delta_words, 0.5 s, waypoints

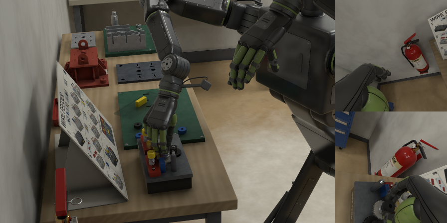R -39 798 1283, -1 100 0, -46 0 -89, 21, tips 15 29 124, 24 63 125, 7 66 126, -10 41 66, -22 39 59. L 169 487 1066, 0 100 0, 85 0 53, 96, tips 15 12 123, 21 -106 124, 4 -106 125, -13 -107 122, -28 -104 102. Base. Camera 1766, -2 47 88, 100 4 0

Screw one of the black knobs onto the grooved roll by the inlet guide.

R left 1 down 1 near 2 cw 52 close 19t503525491i499487495m498485493r500500495l501500497 L right 0 B500500500
